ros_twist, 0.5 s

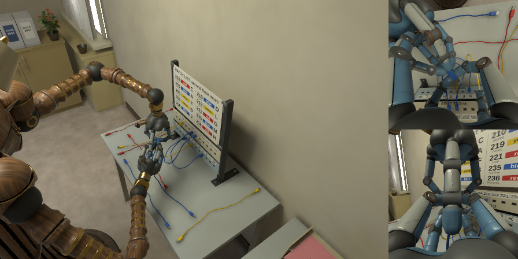R 648 117 1024, 61 73 31, 68 -29 -67, 3, tips 0 -13 177, 11 0 177, 0 10 177, -13 -1 177. L 664 138 1028, -4 -5 -100, -76 65 0, 11, tips 0 15 162, 116 0 177, -1 -15 162, -115 0 177. Base. Camera 374 -920 2049, 33 68 -65, 91 -42 2

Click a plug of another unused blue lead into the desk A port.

right_twist: {linear: {x: 0.000, y: 0.000, z: 0.000}, angular: {x: 0.00, y: 0.00, z: 0.00}}
right_gripper: {position: 0.000}
right_thumb: {thumb_x: 0.000, thumb_y: 0.009, thumb_z: -0.005}
right_index: {index_x: -0.013, index_y: -0.002, index_z: -0.009}
right_middle: {middle_x: 0.001, middle_y: -0.012, middle_z: -0.009}
right_ring: {ring_x: 0.011, ring_y: 0.000, ring_z: -0.008}
left_twist: {linear: {x: 0.001, y: 0.003, z: 0.046}, angular: {x: -0.06, y: 0.06, z: 0.00}}
left_gripper: {position: 0.019}
left_thumb: {thumb_x: 0.000, thumb_y: 0.010, thumb_z: 0.000}
left_index: {index_x: 0.008, index_y: 0.000, index_z: -0.004}
left_middle: {middle_x: 0.000, middle_y: -0.010, middle_z: 0.003}
left_ring: {ring_x: -0.008, ring_y: 0.000, ring_z: -0.004}
cmd_vel: {linear: {x: 0.000, y: 0.000}, angular: {z: 0.000}}
